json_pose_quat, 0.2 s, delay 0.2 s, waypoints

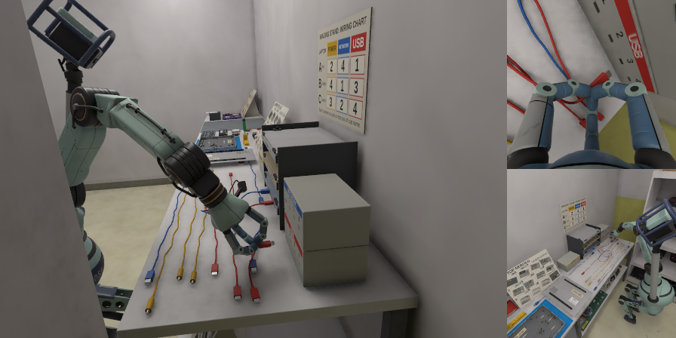R 585 -351 58, 54 0 -84, 38 -89 25, 1, tips 0 -9 133, 6 3 130, -8 6 134. Base. Camera 536 -974 448, 8 95 -31, 99 -10 -6
{"arm": {"position": [0.585, -0.351, 0.058], "rotation": [0.067, 0.933, 0.222, 0.275], "gripper": 0.001, "thumb": [0.000, -0.009, 0.133], "index": [0.006, 0.003, 0.130], "middle": [-0.008, 0.006, 0.134]}, "base": [0.000, 0.000, 0.000]}

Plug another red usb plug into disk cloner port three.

{"arm": {"position": [0.616, -0.362, 0.037], "rotation": [0.071, 0.928, 0.225, 0.287], "gripper": 0.000, "thumb": [0.000, -0.003, 0.129], "index": [0.002, 0.001, 0.128], "middle": [0.000, 0.000, 0.128]}}
